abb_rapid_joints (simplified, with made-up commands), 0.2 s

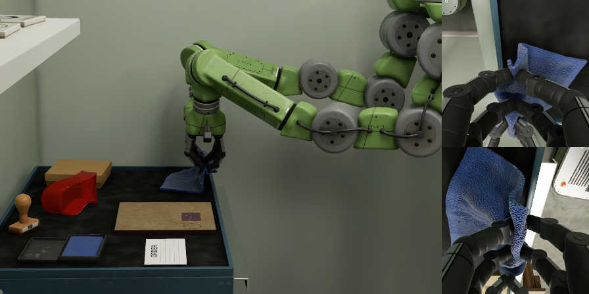R joints 0 16 76 13 147 140 -61, 582 -111 64, -9 35 -93, -97 -23 1, 1, tips 18 -1 147, 18 16 148, -18 8 148, -18 -9 148. L joints -14 13 62 43 145 141 -27, 576 -10 74, 3 -34 -94, 100 9 0, 1, tips 18 7 147, 18 -10 148, -18 -5 147, -18 5 147. Torso joints 751. Camera 483 1643 518, 3 -97 -24, -100 -4 2
T_ROB_R: MoveAbsJ [0.0,15.9,76.4,12.9,147.4,140.1,-60.7], v10, fine, tool0;
T_ROB_R: g_MoveTo 1.2;
T_ROB_R: Set_thumb [17.9,-1.1,147.0];
T_ROB_R: Set_index [18.4,16.1,148.1];
T_ROB_R: Set_middle [-18.4,8.5,148.2];
T_ROB_R: Set_ring [-18.4,-9.3,148.0];
T_ROB_L: MoveAbsJ [-14.2,12.6,62.2,43.0,145.1,141.2,-27.5], v10, fine, tool0;
T_ROB_L: g_MoveTo 0.7;
T_ROB_L: Set_thumb [18.1,6.7,146.9];
T_ROB_L: Set_index [18.4,-10.0,147.7];
T_ROB_L: Set_middle [-18.4,-4.7,147.0];
T_ROB_L: Set_ring [-18.4,4.7,147.0];
Set_torso [751.3];

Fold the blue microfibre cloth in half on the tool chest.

T_ROB_R: MoveAbsJ [-0.2,16.4,78.4,11.9,145.5,141.8,-61.5], v50, fine, tool0;
T_ROB_R: g_MoveTo 0.0;
T_ROB_R: Set_thumb [18.1,25.2,129.5];
T_ROB_R: Set_index [18.4,-21.4,124.9];
T_ROB_R: Set_middle [-18.4,-31.1,120.7];
T_ROB_R: Set_ring [-18.4,30.4,121.4];
T_ROB_L: MoveAbsJ [-14.4,11.2,63.2,43.8,144.7,141.6,-27.6], v30, fine, tool0;
T_ROB_L: g_MoveTo 0.0;
T_ROB_L: Set_thumb [18.1,-20.3,130.9];
T_ROB_L: Set_index [18.4,30.0,121.7];
T_ROB_L: Set_middle [-18.4,31.3,121.1];
T_ROB_L: Set_ring [-18.4,-31.3,121.1];
Set_torso [752.3];
